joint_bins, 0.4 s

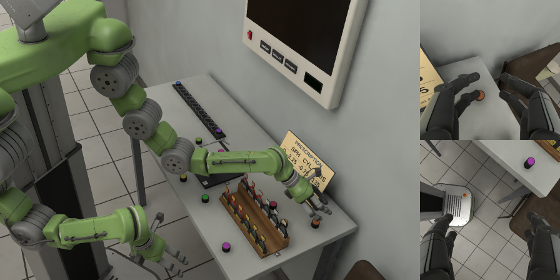R joints -15 -34 61 91 142 143 139, 383 -41 105, 4 31 -95, 99 12 9, 126, tips 18 -74 147, 18 74 147, -18 74 147, -18 -74 147. L joints 17 25 3 77 21 -69 124, 725 393 97, 71 19 -68, 45 -87 22, 36, tips 18 26 146, 18 -26 146, -18 -26 146, -18 26 146. Torso joints 715. Base. Camera 812 -545 1100, -37 67 -64, 86 50 3

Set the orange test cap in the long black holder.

128 128 128 128 128 128 128 255 128 128 128 128 128 128 128 128 128 128 128 128 121 138 123 112 100 128 134 72 128 128 128 128 128 128 128 128 128 128 128 128 128 128 128 128
